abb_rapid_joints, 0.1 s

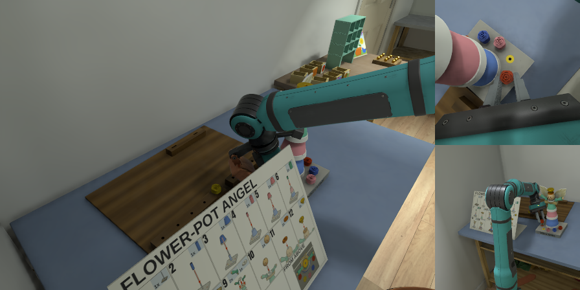R joints -15 6 110 -18 86 -36, 606 71 65, -27 -40 -88, -82 57 0, 24. Base. Camera 309 607 586, 59 -56 -58, -68 -73 1
MoveAbsJ [-14.7,6.5,109.7,-18.3,86.4,-36.1], vmax, fine, tool0;
g_MoveTo 24.3;
Set_base [0.0,0.0,0.0];

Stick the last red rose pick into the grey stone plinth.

MoveAbsJ [-14.8,6.7,109.9,-18.2,86.1,-35.9], vmax, fine, tool0;
g_MoveTo 18.5;
Set_base [0.2,0.0,0.0];
